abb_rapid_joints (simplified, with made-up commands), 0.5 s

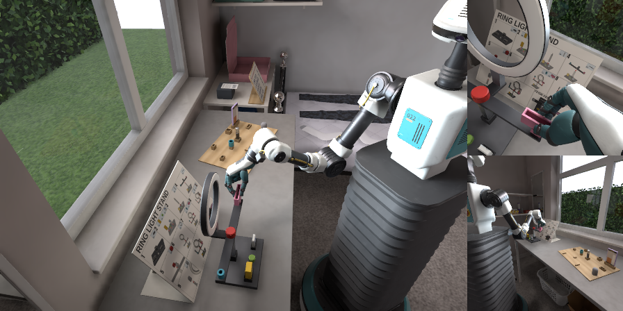R joints 24 4 102 1 -86 35, 559 -250 210, 15 29 -94, 87 -49 -1, 10, tips 18 33 126, 24 58 126, 6 57 125, -10 42 56, -22 41 51. Torso joints 451. Base. Camera 866 454 1002, -31 -72 -63, -90 42 -4
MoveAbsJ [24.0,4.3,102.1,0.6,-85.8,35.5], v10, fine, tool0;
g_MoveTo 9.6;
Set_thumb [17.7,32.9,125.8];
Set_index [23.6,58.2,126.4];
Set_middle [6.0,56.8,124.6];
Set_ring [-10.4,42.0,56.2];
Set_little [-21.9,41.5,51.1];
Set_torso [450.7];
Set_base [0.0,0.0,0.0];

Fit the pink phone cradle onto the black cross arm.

MoveAbsJ [24.7,4.3,102.5,0.8,-87.3,35.4], v10, fine, tool0;
g_MoveTo 0.0;
Set_thumb [23.2,86.3,92.2];
Set_index [18.0,30.0,111.5];
Set_middle [4.6,34.7,111.5];
Set_ring [-10.4,42.0,56.3];
Set_little [-21.3,41.7,51.7];
